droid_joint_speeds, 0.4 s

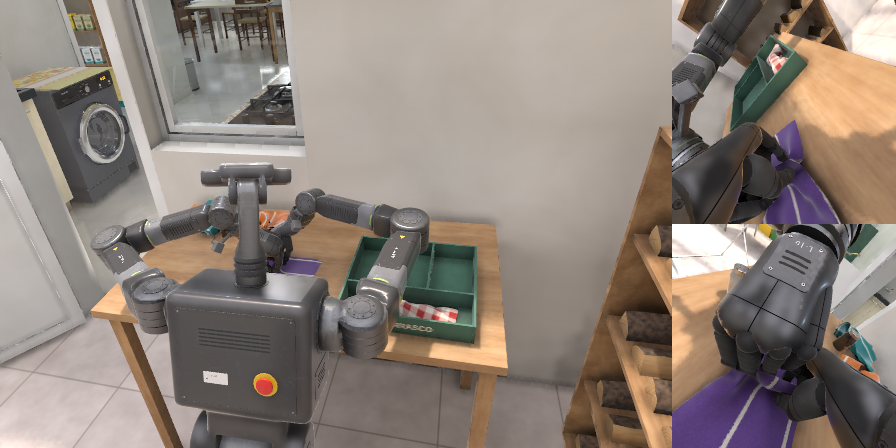R joints 112 16 -90 88 111 -58 -22, 504 94 776, -9 -1 -100, -1 100 -1, 0, tips 17 40 123, 19 54 124, 7 45 63, -10 43 56, -22 42 51. L joints 104 54 -72 128 97 -64 -20, 435 96 802, 20 0 -98, 1 100 0, 0, tips 16 -40 123, 18 -55 124, 7 -45 63, -10 -43 56, -22 -42 51. Torso joints 91. Base. Camera -551 -347 1605, 82 21 -53, 20 -98 -6

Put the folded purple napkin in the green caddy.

[0.13, -0.03, 0.04, -0.06, 0.12, -0.09, 0.00, 1.00, 0.000, 0.000, 0.000, 0.000, 0.000, 0.000, 0.000, 0.000, 0.000, 0.000, 0.000, 0.000, 0.000, 0.000, 0.000, 0.05, -0.02, 0.03, -0.02, 0.06, -0.04, 0.01, 1.00, 0.000, 0.000, 0.000, 0.000, 0.000, 0.000, 0.000, 0.000, 0.000, 0.000, 0.000, 0.000, 0.000, 0.000, 0.000, 0.000, 0.000, 0.000, 0.000]
